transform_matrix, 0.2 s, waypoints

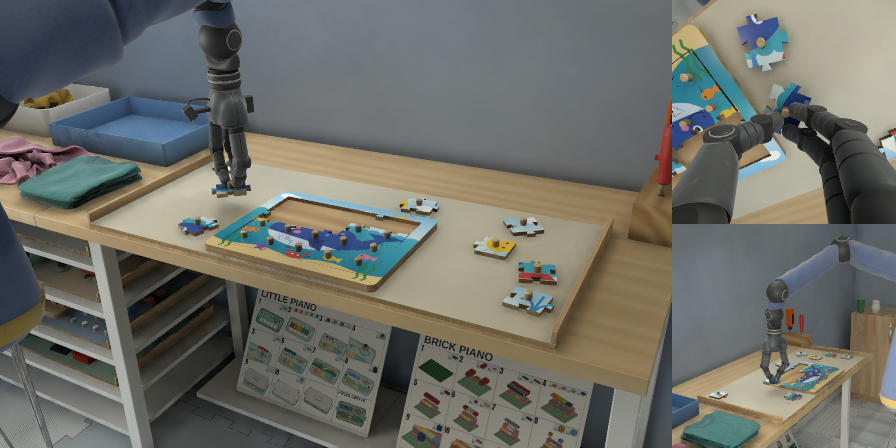R 679 94 81, 0 0 -100, 37 93 0, 1, tips 0 -12 176, 15 15 178, -15 8 177. Camera -133 -891 570, 67 60 -43, 65 -76 -4
matrix: -0.929 0.371 -0.001 0.679 0.371 0.929 0.001 0.094 0.002 0.001 -1.000 0.081; gripper: 0.001; thumb: 0.000 -0.012 0.176; index: 0.015 0.015 0.178; middle: -0.015 0.008 0.177

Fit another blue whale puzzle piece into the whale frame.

matrix: -0.998 0.057 -0.003 0.683 0.057 0.998 0.002 0.068 0.003 0.002 -1.000 0.081; gripper: 0.000; thumb: 0.000 -0.010 0.176; index: 0.015 0.012 0.177
